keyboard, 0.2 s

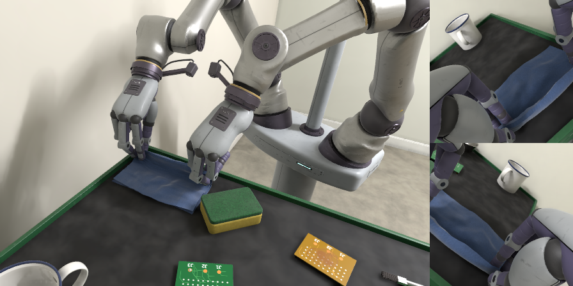R -133 363 507, 0 99 -11, -31 -10 -95, 3, tips 17 42 137, 23 61 139, 5 61 138, -11 29 81. L 4 363 441, -4 99 11, 59 -7 80, 3, tips 17 -42 137, 23 -61 139, 5 -61 138, -11 -29 81. Camera 1354, 4 55 83, 100 -7 0

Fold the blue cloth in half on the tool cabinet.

R> a3 r13 z32 thumb 0 -8 -1 index 1 7 -2 middle 0 8 0 ring 0 1 3 L> a1 r12 s4 k1 e2 z33 thumb 0 8 0 index 1 -5 -2 middle 0 -7 0 ring 0 -1 3
